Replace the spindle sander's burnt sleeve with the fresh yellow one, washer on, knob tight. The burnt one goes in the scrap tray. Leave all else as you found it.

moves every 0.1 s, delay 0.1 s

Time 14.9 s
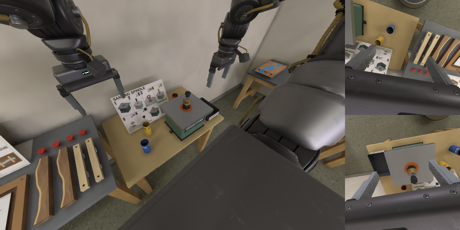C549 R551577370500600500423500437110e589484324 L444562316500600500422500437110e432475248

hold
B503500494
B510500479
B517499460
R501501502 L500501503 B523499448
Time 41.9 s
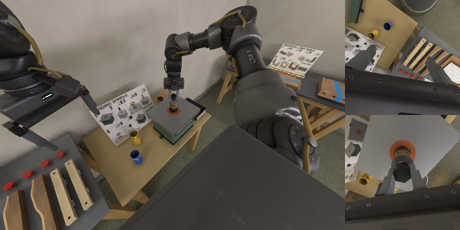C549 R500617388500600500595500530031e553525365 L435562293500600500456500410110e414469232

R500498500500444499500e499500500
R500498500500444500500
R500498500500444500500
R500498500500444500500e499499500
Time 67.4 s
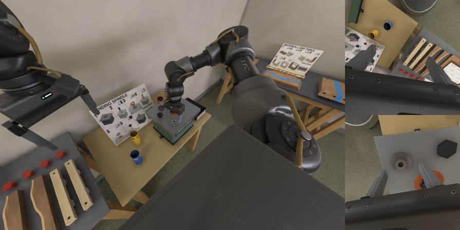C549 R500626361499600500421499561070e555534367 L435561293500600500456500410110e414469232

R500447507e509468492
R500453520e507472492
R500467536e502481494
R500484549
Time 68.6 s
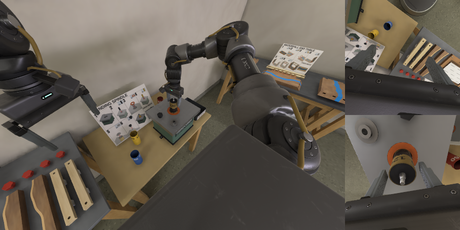C549 R500629388500600500421500561070e552534367 L435561293500600500456500410110e414469232

hold
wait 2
R500500500500500500497
hold
R499500500500500500497
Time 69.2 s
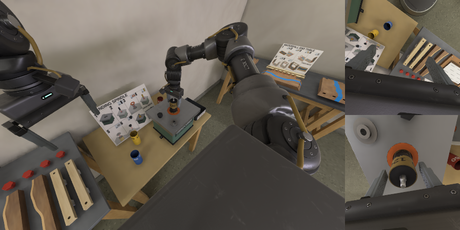C549 R500629388500600500421500561067e552534367 L435561293500600500456500410110e414469232

R499500500500500500497
R500499499500500500497
R500499499500500500497
R500500500500500500497
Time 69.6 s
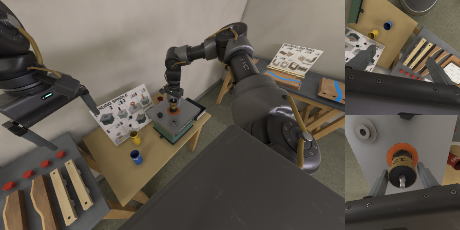C549 R500629388500600500421500561061e552534367 L435561293500600500456500410110e414469232

R500500500500500500497
R500500500500500500497
R500499500500500500497
R500500500500500500497
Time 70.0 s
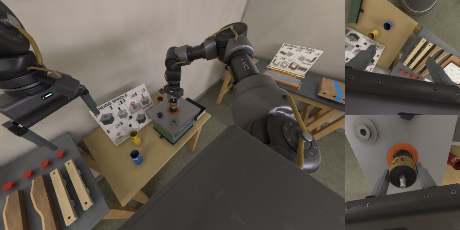C549 R500629388500600500421500561055e552534367 L435561293500600500456500410110e414469232

R500500500500500500497
R500500500500500500497
R500500499500500500497
hold
R500500500500500500497
R500496500
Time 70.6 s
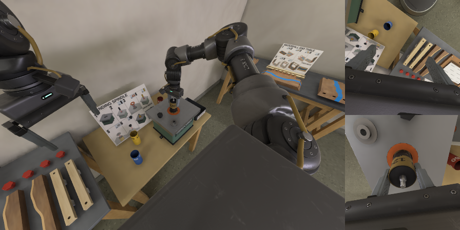C549 R500629388500600500421500561051e552534367 L435561293500600500456500410110e414469232

R500490500500501500497
R500478500
R500466499
R500456499e503475494
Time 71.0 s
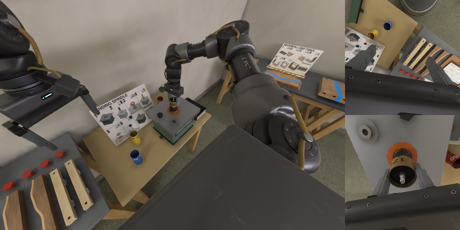C549 R500623388500600500421500562051e553530366 L435562293500600500456500410110e414469232

R500453499500501500500e504471492
R500452500e501468490
R500453500e499466488
R503455502500503500500e500466487
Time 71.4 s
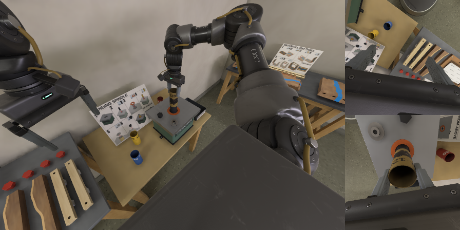C549 R500601388499600500422499562051e554517362 L435561293500600500456500410110e414469232

R509460506500509500500e502471488
R520476513500513499500e509485492
R532501522500514499500e516504499
R542520529499515500500e522516504
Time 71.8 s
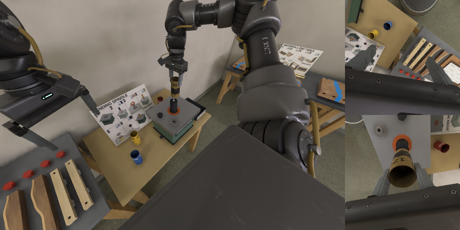C549 R506591392500600501431500572051e558511359 L435562293500600500456500410110e414470233

R546527532499516500500
R545525531500515500500
R545525529501515500500
R542525528501515500500
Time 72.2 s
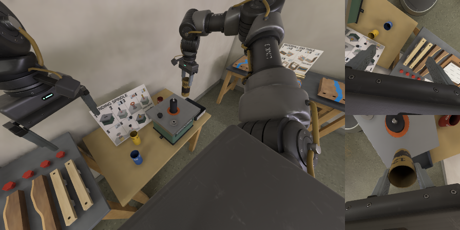C549 R527603406499600499451500587051e566519360 L435562293500600500456500410110e414470232

R541528527501514499500
R540532528500513499500
R537536527501512500500
R534542524501511500500e502535507
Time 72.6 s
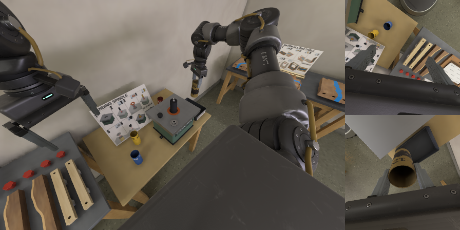C549 R542614416500600499466501594051e568529363 L435562293500600500456500410110e414470232

R529547519501510500500
R522551514500508500500
R514553510501505500500e491541505
R507556506e490543505 Le499500500
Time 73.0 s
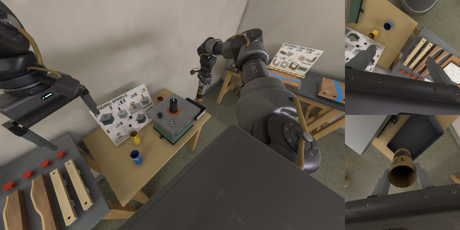C549 R553633423500600499479501598051e565545366 L435562293500600500456500410110e414469232

R503559502
R499558500500499500500
R498554500
R497546500501499500500
